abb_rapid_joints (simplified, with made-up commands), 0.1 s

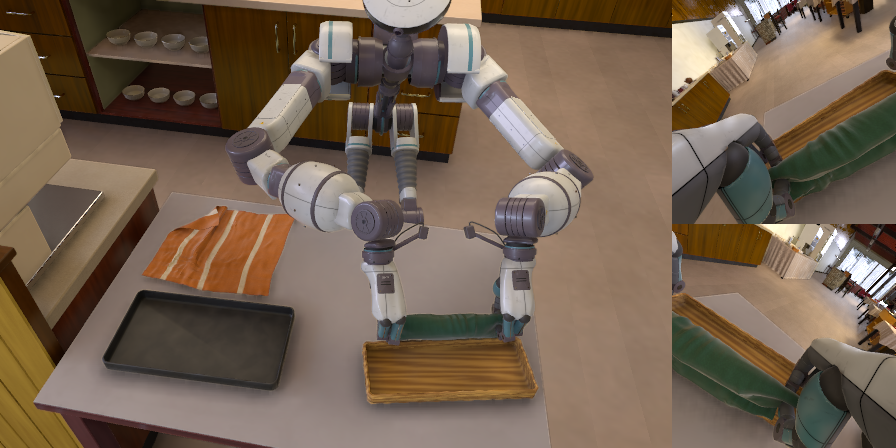R joints 118 26 -73 76 -126 74 -134, 974 -64 71, -1 1 -100, 100 6 0, 0, tips 24 45 133, 28 65 135, 9 56 79. L joints 106 32 -53 82 43 -84 40, 961 183 72, -1 0 -100, -100 -6 1, 0, tips 24 -45 134, 28 -65 136, 9 -55 79. Torso joints 268. Base. Camera 1648 -180 997, -74 0 -67, -1 100 2
T_ROB_R: MoveAbsJ [118.4,26.4,-73.5,76.3,-125.9,73.7,-134.2], v10, fine, tool0;
T_ROB_R: g_MoveTo 0.0;
T_ROB_R: Set_thumb [23.9,45.2,133.3];
T_ROB_R: Set_index [27.8,65.2,135.5];
T_ROB_R: Set_middle [9.0,55.6,78.8];
T_ROB_L: MoveAbsJ [106.0,31.6,-52.7,81.6,43.0,-83.7,39.9], v10, fine, tool0;
T_ROB_L: g_MoveTo 0.0;
T_ROB_L: Set_thumb [24.2,-44.9,133.6];
T_ROB_L: Set_index [27.9,-65.3,135.8];
T_ROB_L: Set_middle [9.0,-55.5,79.1];
Set_torso [267.5];
Set_base [0.0,0.0,0.0];

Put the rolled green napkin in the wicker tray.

T_ROB_R: MoveAbsJ [117.8,24.2,-73.9,71.2,-126.4,70.8,-136.2], v300, fine, tool0;
T_ROB_R: g_MoveTo 0.1;
T_ROB_R: Set_thumb [25.0,55.9,128.4];
T_ROB_R: Set_index [29.6,55.1,129.6];
T_ROB_R: Set_middle [9.0,55.3,79.1];
T_ROB_L: MoveAbsJ [105.9,29.7,-53.0,76.6,41.9,-80.5,38.0], v200, fine, tool0;
T_ROB_L: g_MoveTo 0.5;
T_ROB_L: Set_thumb [25.9,-55.8,128.3];
T_ROB_L: Set_index [30.4,-53.7,129.5];
T_ROB_L: Set_middle [8.9,-55.5,79.3];
Set_base [-0.3,-0.1,0.0];
